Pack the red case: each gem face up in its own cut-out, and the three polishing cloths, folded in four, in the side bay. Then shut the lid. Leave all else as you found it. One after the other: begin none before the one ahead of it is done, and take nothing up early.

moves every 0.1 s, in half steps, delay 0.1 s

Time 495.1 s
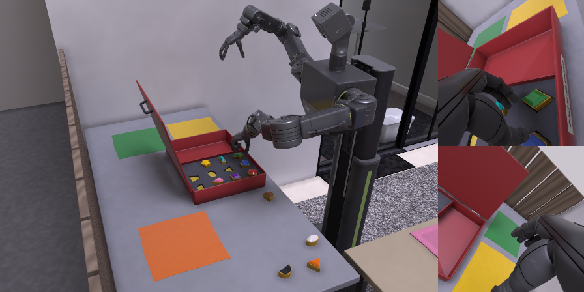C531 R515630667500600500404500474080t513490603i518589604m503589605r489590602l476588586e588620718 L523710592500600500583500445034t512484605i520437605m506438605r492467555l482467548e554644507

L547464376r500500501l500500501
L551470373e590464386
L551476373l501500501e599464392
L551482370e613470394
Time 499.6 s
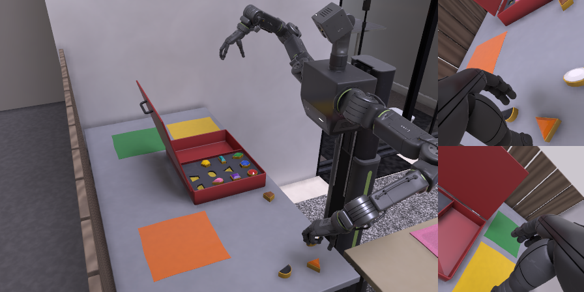C531 R516629666500600500404500474080t513490603i518589604m503589605r489590602l476588586e588620718 L573713455500600500590500456050t512492605i520430605m506430605r492467556l482467550e656651474

L498558507500458500500
L498558507501458502500
L498554507501462502500e498484497
L499540506501472502500
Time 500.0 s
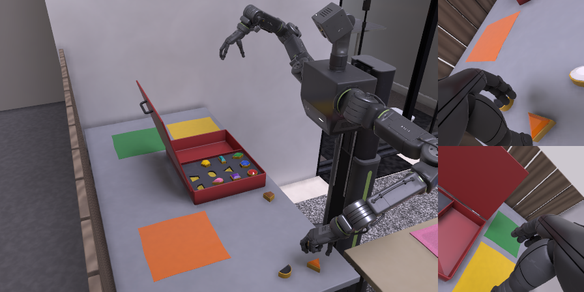C531 R516629666500600500404500474080t513490603i518589604m503589605r489590602l476588586e588620718 L572722455500600500597500477050t512492605i520430605m506430605r492467556l482467550e657650475

hold
L500512503
hold
L500506500
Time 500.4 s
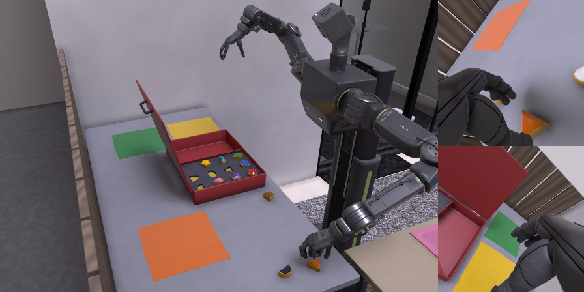C531 R516629666500600500404500474080t513490603i518589604m503589605r489590602l476588586e588620718 L572725456500600501599501487050t512492605i520430605m506430605r492467556l482467550e656649474

hold
L500508500
L500524497497498500500
L502544496496496498500e475486486
L502556496e465484483
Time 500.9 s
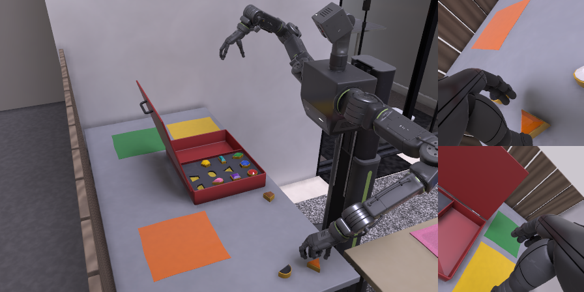C531 R516629667500600500404500474080t513490603i518589604m503589605r489590602l476588586e588620718 L572727456500600500599500487050t512492605i520430605m506430605r492467556l482467550e655648473

L502556499e463488483
L500540500e471494487
hold
hold
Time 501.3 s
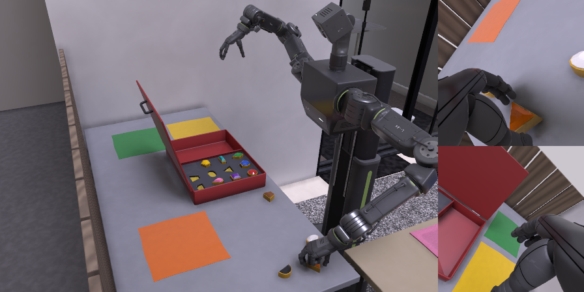C531 R516629666500600500404500474080t513490603i518589604m503589605r489590602l476588586e588620718 L572734456500600499599499488050t512492605i520430605m506430605r492467556l482467550e650647471

L502506499
hold
Lt500497500i500503500m500503500
Lt500495500i500505500m500505500
